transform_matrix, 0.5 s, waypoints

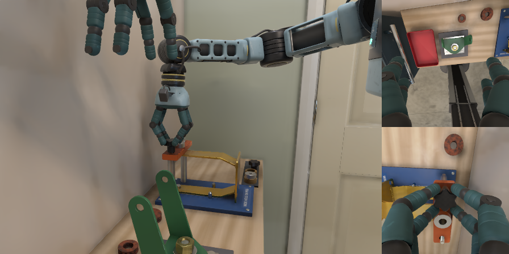R 522 -155 177, 1 7 -100, 98 18 3, 14, tips 19 -15 132, 19 16 132, -19 15 132, -19 -17 131. L 428 142 379, 0 0 -100, 0 -100 0, 112, tips 19 66 131, 19 -66 131, -19 -66 131, -19 66 131. Base. Camera 227 471 349, 35 -91 -20, -93 -36 1
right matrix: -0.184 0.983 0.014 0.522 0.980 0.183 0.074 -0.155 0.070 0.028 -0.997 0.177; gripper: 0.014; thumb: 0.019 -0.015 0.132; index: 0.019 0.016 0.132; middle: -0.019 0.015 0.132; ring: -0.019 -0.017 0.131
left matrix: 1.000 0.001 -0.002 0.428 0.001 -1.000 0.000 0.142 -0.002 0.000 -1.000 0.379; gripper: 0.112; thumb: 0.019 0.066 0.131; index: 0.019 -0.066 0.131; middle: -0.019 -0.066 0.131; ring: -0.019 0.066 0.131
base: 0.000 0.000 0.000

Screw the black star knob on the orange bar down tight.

right matrix: 0.494 0.867 0.065 0.522 0.865 -0.498 0.066 -0.155 0.089 0.023 -0.996 0.177; gripper: 0.000; thumb: 0.019 -0.004 0.132; index: 0.019 0.015 0.131; middle: -0.019 0.005 0.131; ring: -0.019 -0.018 0.131
left matrix: 1.000 0.001 -0.001 0.428 0.001 -1.000 0.000 0.142 -0.001 0.000 -1.000 0.378
